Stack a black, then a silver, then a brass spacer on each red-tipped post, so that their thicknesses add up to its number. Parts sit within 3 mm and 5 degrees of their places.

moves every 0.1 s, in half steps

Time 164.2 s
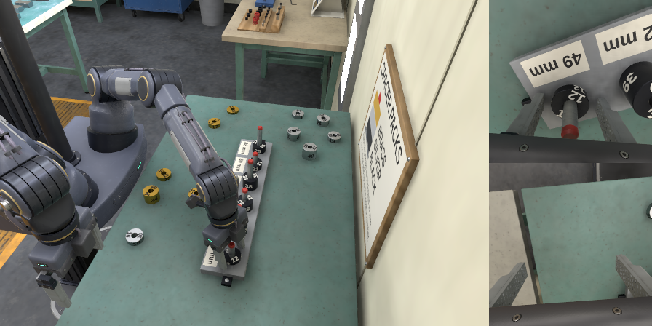C542 R424658347500600500519500598110e363576390 L492703385512599491559500580064e447625456

L499478503
L498454504
L499424505
L502402511
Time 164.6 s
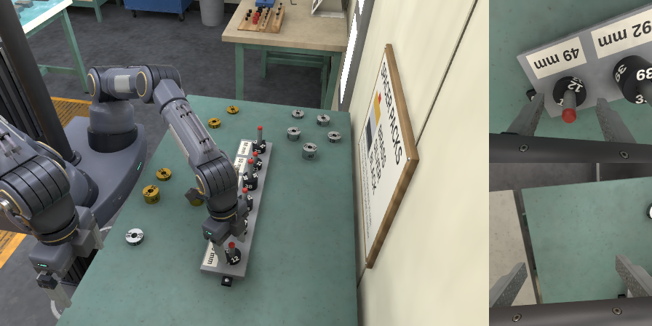C542 R424658347500600500519500598110e363576390 L492694385512599491559500580064e446622457

L506390522
L512394537500498500500
L521412560500494500500e510452548
L531438579501492502500
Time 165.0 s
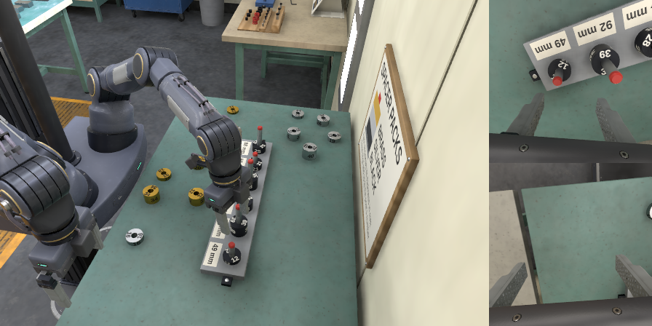C542 R424658346500600500519500598110e363576390 L495674392513599491558500581064e445612464

L536470597502490503500
L539496602501490502500
L542512607501490502500
L541518608501488502500
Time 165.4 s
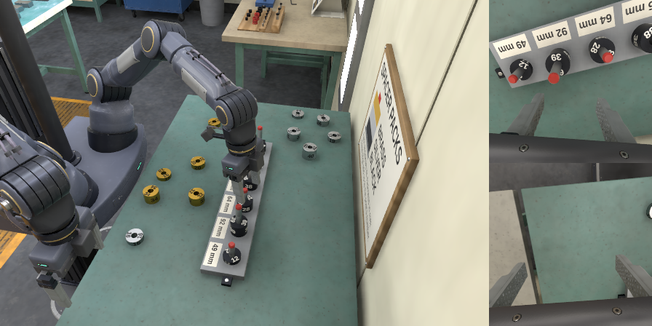C542 R424658347500600500519500598110e363576389 L503671412512599493552500585064e449603479

L541520608502488503500
L542520607502488503500
L541522606501488502500
L541524608501486502500
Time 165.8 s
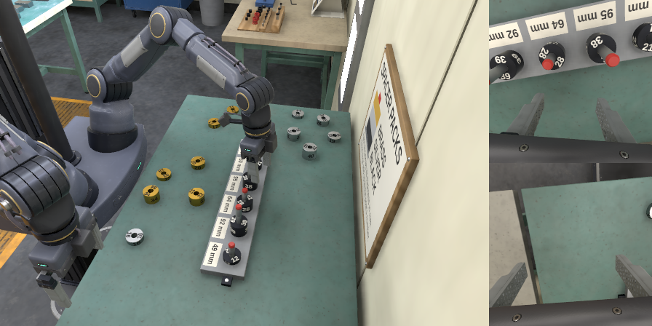C542 R424658347500600500519500598110e363576389 L512676434511599495545500590064e452599492

L540524607499486503500
L540526604502486503500
L541526606502488503500
L541526606501488502500
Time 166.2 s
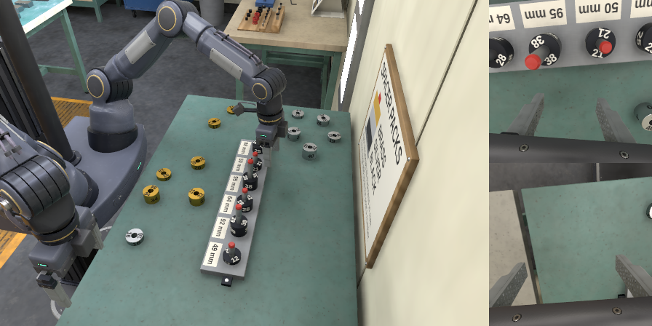C542 R424658347500600500519500598110e363576389 L521681456509600496536500593064e455600503

L541526606501488502500
L541526606501486502500
L540526604501486502500
L540526604501488502500
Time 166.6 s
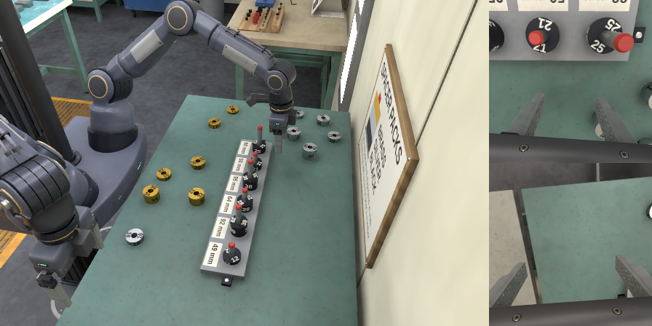C542 R424658347500600500519500598110e363576389 L530687477508600497527501596064e459602512

L541526606501490502500
L540526604501490502500
L539526602501490502500
L539524598501490502500
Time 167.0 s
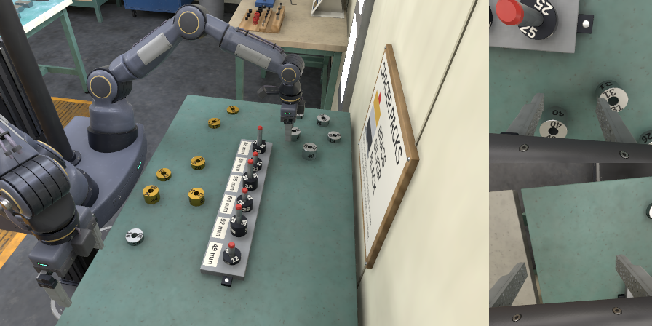C542 R424658347500600500519500598110e363576390 L539693499506600498519500598064e463609520

L532520581501492502500
L523514563500494500500
L511508535
hold
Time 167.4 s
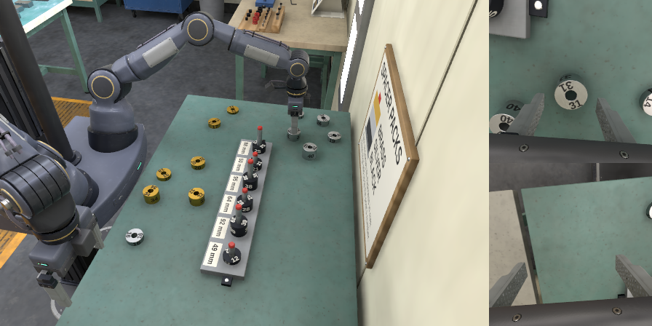C542 R424658347500600500519500598110e363576390 L544696512505600499515501599064e467615524

hold
hold
hold
hold
L499498498
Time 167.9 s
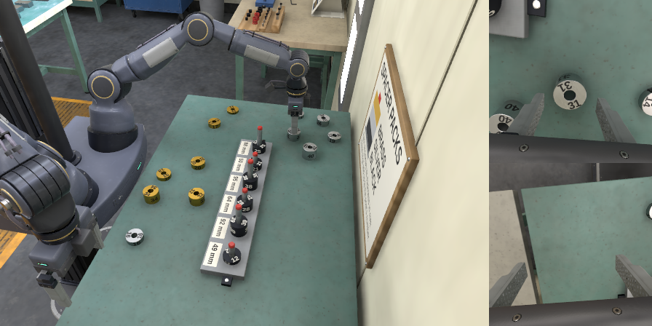C542 R424658347500600500519500598110e363576390 L544696512505600499515500599064e467615524

hold
hold
hold
L498526501
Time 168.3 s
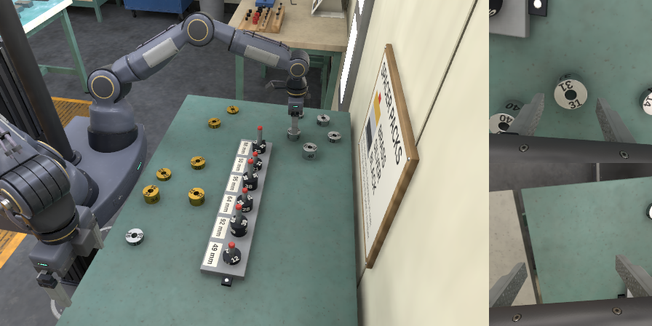C542 R424658347500600500519500598110e363576390 L544696512506600499515500599064e467615524

L498550501500500500492
L498554501
L498536501
L497518499
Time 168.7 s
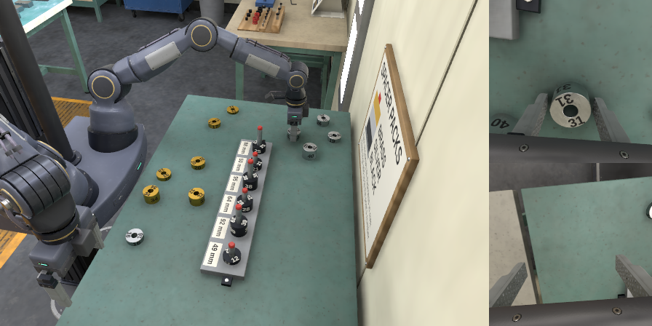C542 R424658347500600500519500598110e363576390 L544706512505600499515500599056e469619524

L498506501
hold
L498498501500500500469
hold
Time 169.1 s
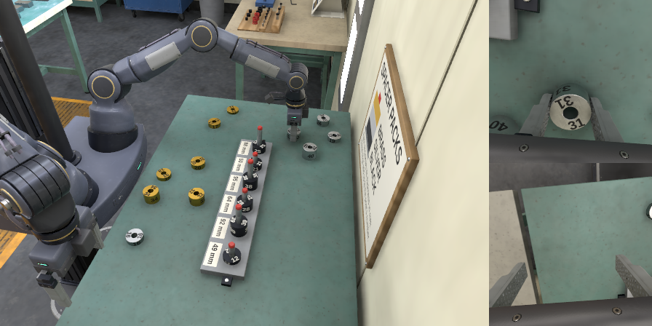C542 R424658347500600500519500598110e363576390 L544707512505600499515500599046e469619524

hold
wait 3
L497482499
L497462499
L494432497
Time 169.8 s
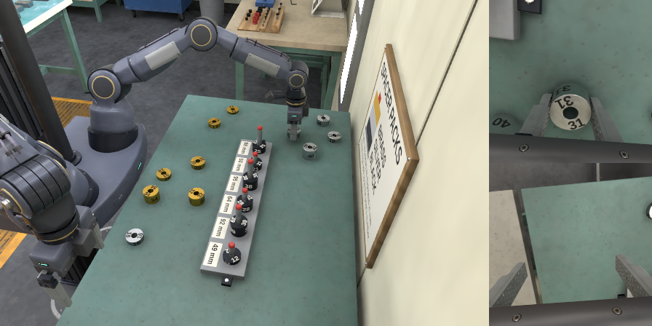C542 R424658347500600500519500598110e363576390 L544704512505600499515500599046e468618524

L487410494
L480400486
L470404481e469452502
L457414470500502500500
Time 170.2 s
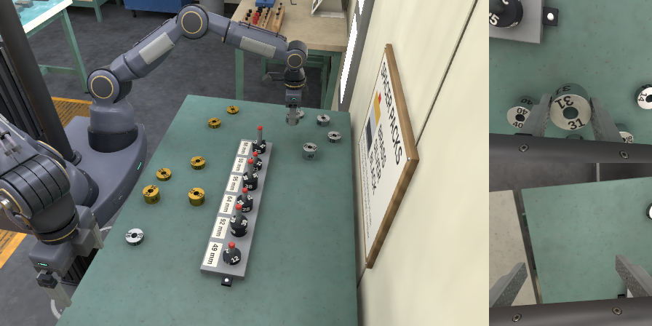C542 R424658347500600500519500598110e363576390 L541685509505600499515500599046e462608524

L443428462500504500500
L429450451
L422470446500504500500
L420482443
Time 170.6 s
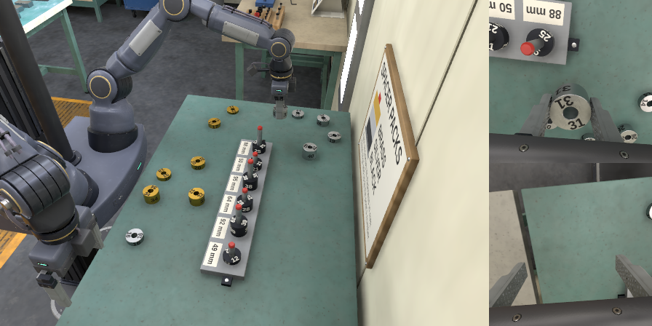C542 R424658347500600500519500598110e363576390 L527675500506600499518500598046e452596523

L420488443500504500500
L435496457
L451500468
L475500485
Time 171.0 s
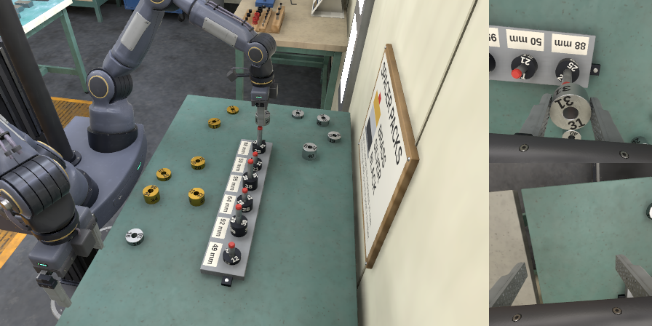C542 R424658347500600500519500598110e363576389 L515674490506600499519500598046e444589523

L491498496499502503500
hold
L498498501500500500500
hold
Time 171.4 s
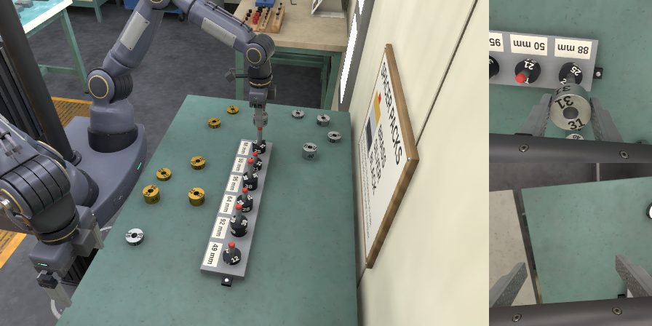C542 R424658347500600500519500598110e363576389 L513674489505600499520500598046e444589522

L498496501
hold
hold
hold
L499496503
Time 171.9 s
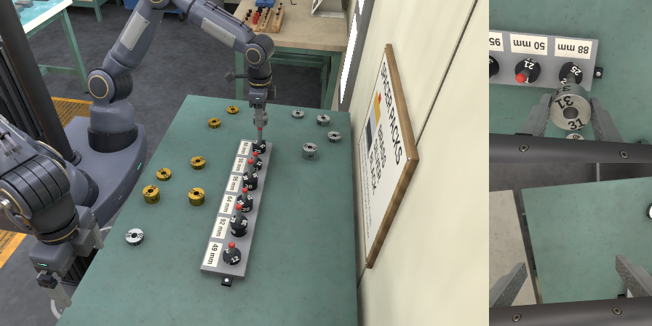C542 R424658347500600500519500598110e363576390 L513674489505600499520500598046e444589522

hold
hold
hold
L497506499
L497516499
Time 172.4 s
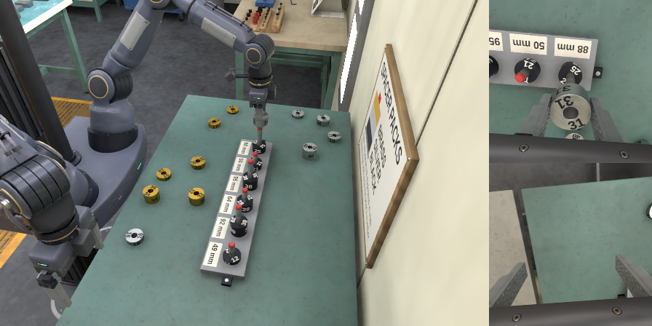C542 R424658347500600500519500598110e363576390 L513675489505600499520500598046e444589522

L497522502
L497520502
L498524501
L498530501
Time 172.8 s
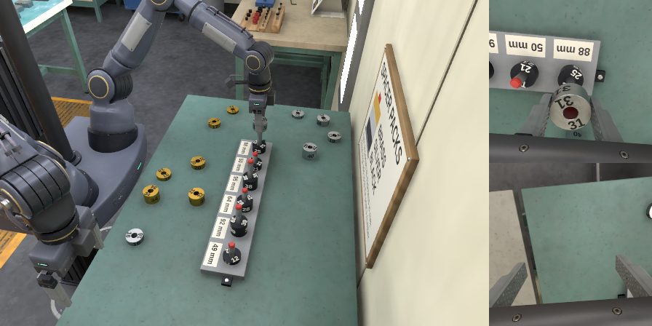C542 R424658347500600500519500598110e363576390 L513680489505600499520500598046e446590522

L498544501
L498554501
L498554501
L498542501
